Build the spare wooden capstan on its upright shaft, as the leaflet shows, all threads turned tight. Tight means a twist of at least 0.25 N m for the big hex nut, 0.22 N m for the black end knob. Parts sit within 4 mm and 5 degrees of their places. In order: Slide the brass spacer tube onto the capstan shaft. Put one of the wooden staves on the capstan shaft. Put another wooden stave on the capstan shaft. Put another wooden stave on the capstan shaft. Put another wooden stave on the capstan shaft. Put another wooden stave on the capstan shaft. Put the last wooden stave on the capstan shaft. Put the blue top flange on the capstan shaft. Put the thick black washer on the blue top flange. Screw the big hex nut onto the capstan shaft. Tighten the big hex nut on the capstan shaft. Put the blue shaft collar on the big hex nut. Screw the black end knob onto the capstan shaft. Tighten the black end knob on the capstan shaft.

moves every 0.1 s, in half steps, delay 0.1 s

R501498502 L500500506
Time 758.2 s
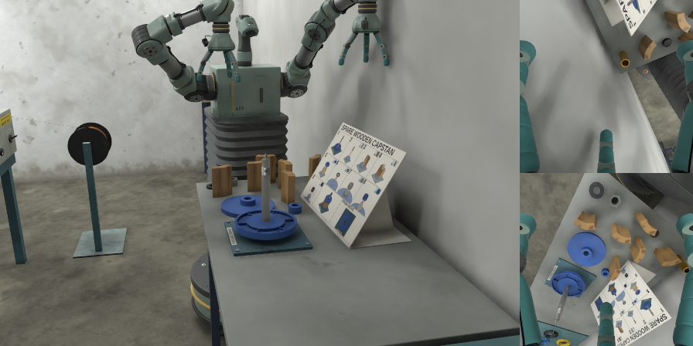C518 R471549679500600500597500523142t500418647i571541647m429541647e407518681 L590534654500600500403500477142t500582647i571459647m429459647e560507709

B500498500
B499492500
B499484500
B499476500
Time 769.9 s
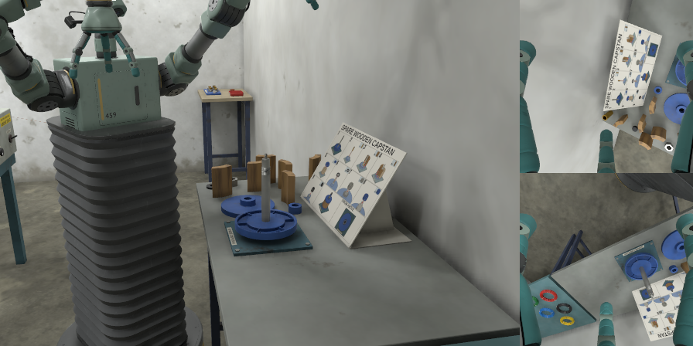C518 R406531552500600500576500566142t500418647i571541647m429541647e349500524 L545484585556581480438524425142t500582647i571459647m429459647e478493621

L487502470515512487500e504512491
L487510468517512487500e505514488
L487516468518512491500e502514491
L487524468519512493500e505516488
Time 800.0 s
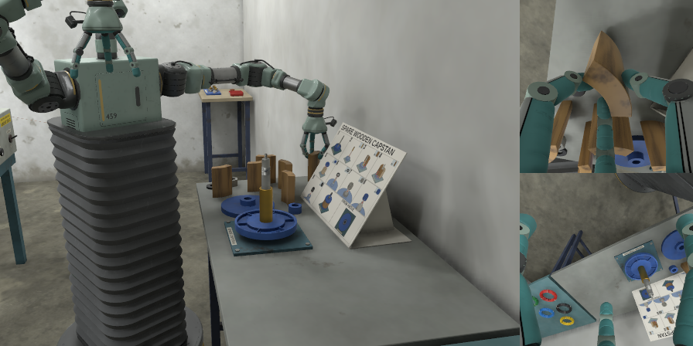C518 R407531552500600500576500566142t500418647i571541647m429541647e348500524 L555620686497600501588503452028t500526647i517489646m484488647e499551727

L485376475501472504500
L473378458503468503500
L459396437502464501500
L446420420502462499500
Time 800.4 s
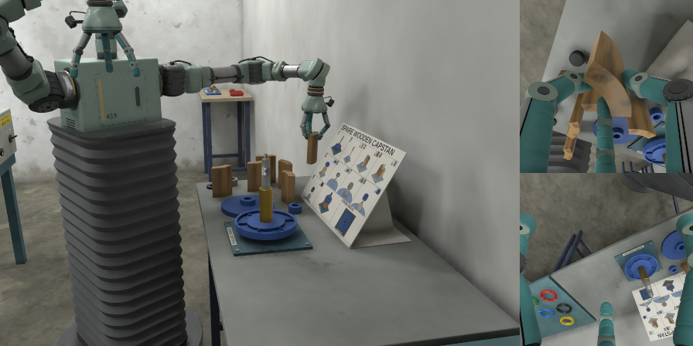C518 R407531552500600500576500566142t500418647i571541647m429541647e348500524 L551599680495600501595505469028t500526647i517489646m484488647e500549725

L430448402502462499500
L420470390502462499500
Re502500501 L416490381501462502500e532496451
L414500377501462502500
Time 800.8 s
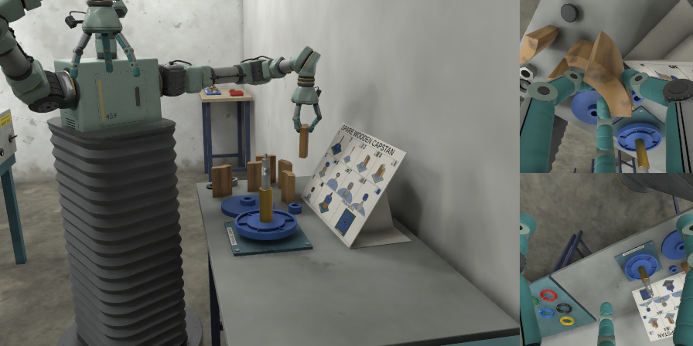C518 R407531552500600500576500566142t500418647i571541647m429541647e348500524 L538593661496600501600504491028t500526647i517489646m484488647e504549719

L418506376501462502500
L422508373501462502500
L431508368500462500500
L438508364502462499500
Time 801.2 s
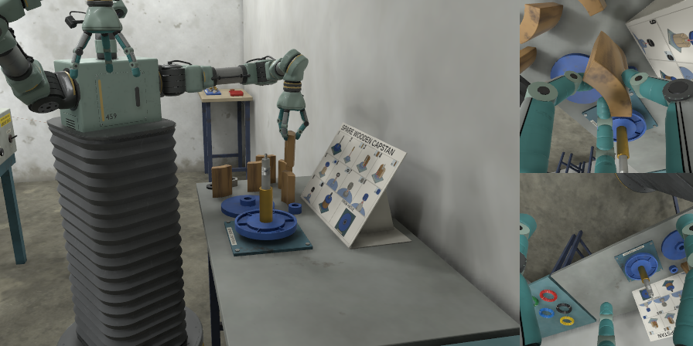C518 R407531552500600500576500566142t500418647i571541647m429541647e348500524 L525595639495600500599505514028t500526647i517489646m484488647e511548706

L447510361502462499500
L457510358501462502500
L473510358500462500500
L486512356500462500500
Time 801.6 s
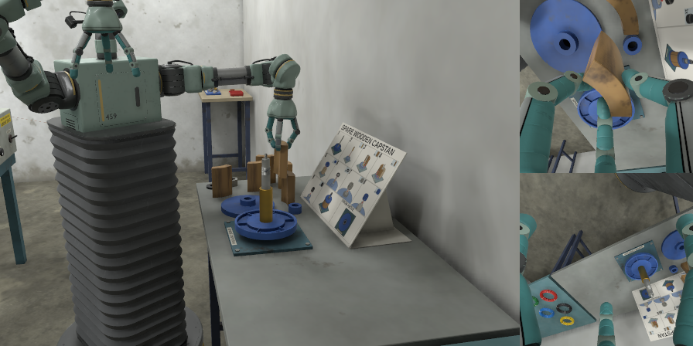C518 R407531552500600500576500566142t500418647i571541647m429541647e348500524 L517597614495600501593505537028t500526647i517489646m484488647e517547683

L498516355500462500500
L503524358500464500500
L505540372500468500500
L504556393499472498500
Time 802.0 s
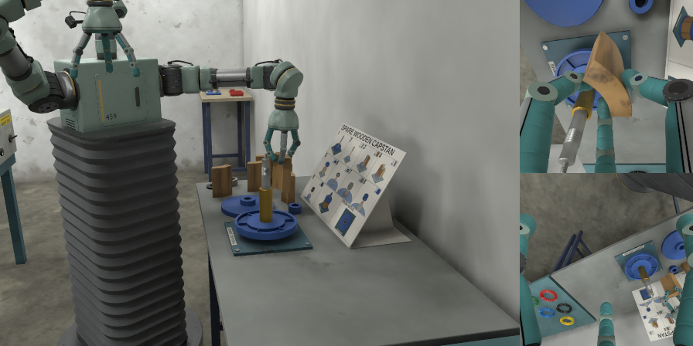C518 R407531552500600500576500566142t500418647i571541647m429541647e348500524 L518602588494600500582505556028t500526647i517489646m484488647e517548659

L501564431499480498500
L499562467499486498500
L498540492
L499518502
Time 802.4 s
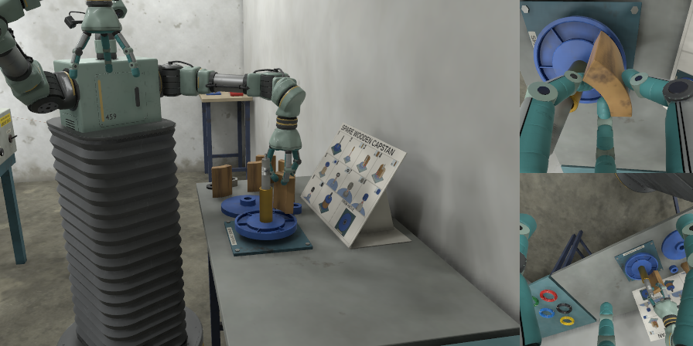C518 R406531551500600500576500566142t500418647i571541647m429541647e348500524 L518613579495600500576504565028t500526647i517489646m484488647e515554650

L499502502
hold
hold
hold
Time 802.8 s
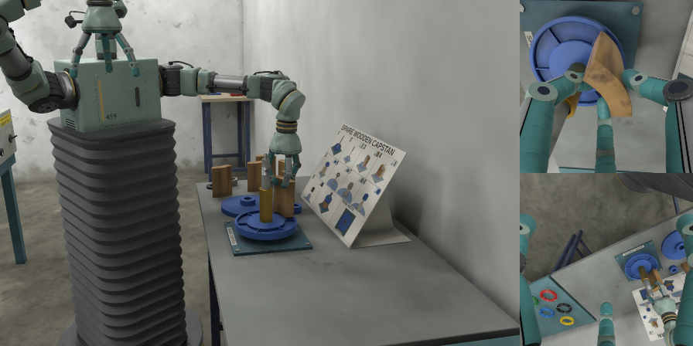C518 R406531552500600500576500566142t500418647i571541647m429541647e348500524 L518614579495600500576504565028t500526647i517489646m484488647e515555650

L494492500497502497500
L490490501494502493500
L490492501
L494498502
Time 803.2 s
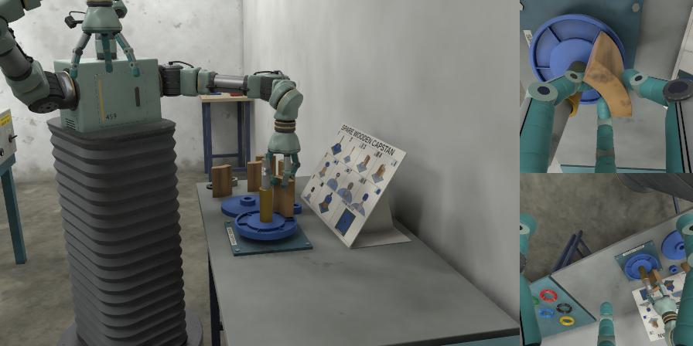C518 R406531552500600500576500566142t500418647i571541647m429541647e348500524 L517613579497600497577504564028t500526647i517489646m484488647e515555651

L498504501
L498506501
L498508501
L498510501
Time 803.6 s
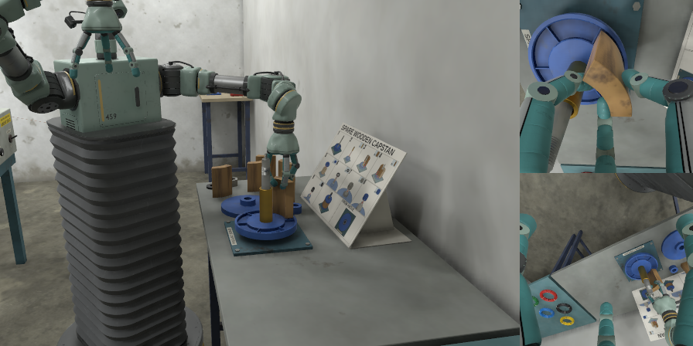C518 R406531552500600500576500566142t500418647i571541647m429541647e348500524 L517615578498600497577504564028t500526647i517489646m484488647e515556651

L496510501
L496510501
L499508502
L499504502
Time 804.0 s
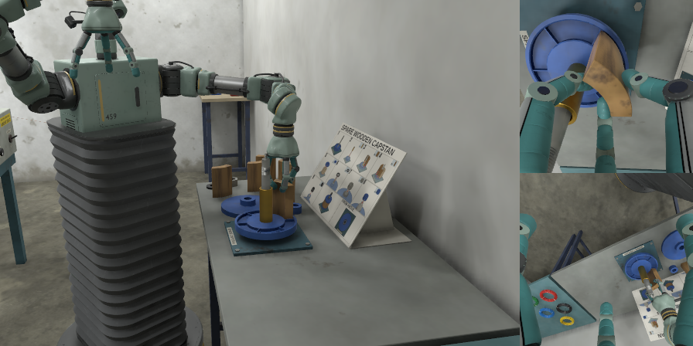C518 R406531552500600500576500566142t500418647i571541647m429541647e348500524 L517617578497600497577504564028t500526647i517489646m484488646e515557651

L498496501
L498496501
hold
hold
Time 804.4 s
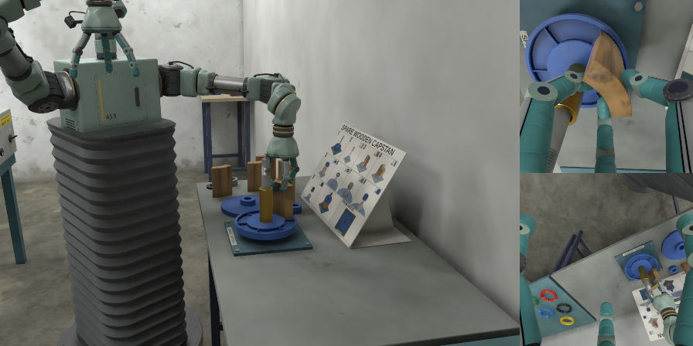C518 R406531552500600500576500566142t500418647i571541647m429541647e348500524 L517617578498600497577504564028t500526647i517489646m484488646e515557651

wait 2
Lt500509500i500502500m499503500
Lt500515499i500504500m499505500
Li500505501m499506501
Lt500514499
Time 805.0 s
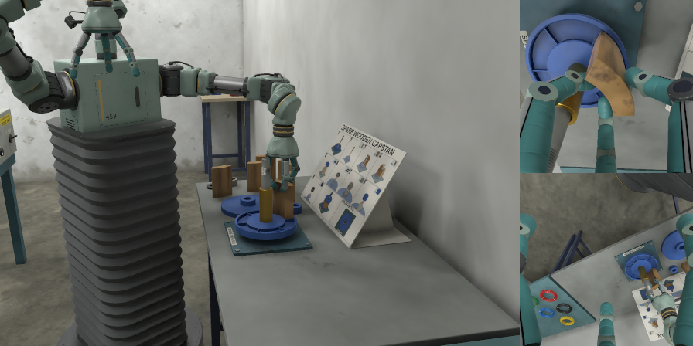C518 R406531552500600500576500566142t500418647i571541647m429541647e348500524 L517617578498600497577504564033t500536647i517491646m483492646e515557651

L499498502t500512499i500499500m500499500
Lt500506500m501497499
hold
Lt500498501i500498500m500498500
